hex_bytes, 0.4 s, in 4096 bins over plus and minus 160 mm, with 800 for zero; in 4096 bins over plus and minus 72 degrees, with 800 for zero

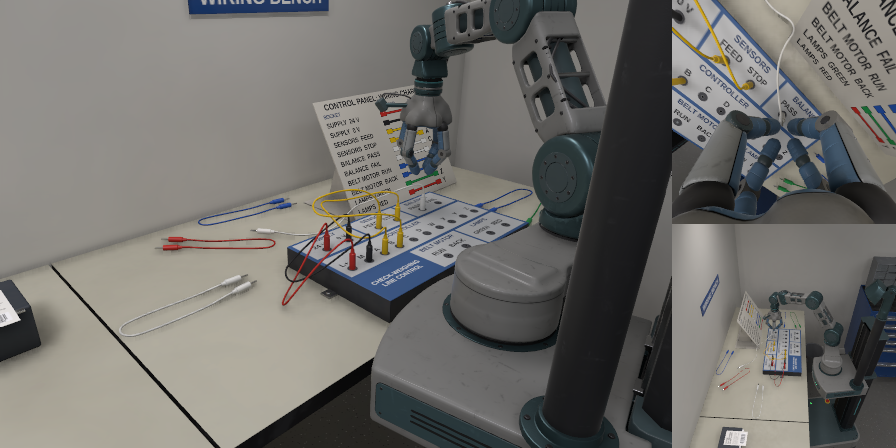R 192 347 1103, -1 100 1, 72 0 70, 21, tips 0 -20 156, 20 0 156, 0 20 156, -20 0 156. Base. Camera 1317, 0 41 91, 100 0 0

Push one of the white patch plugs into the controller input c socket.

A116AD7A47EC88552BE738008057FD7EC8007FD8007F57FD7FE8007FD800800800
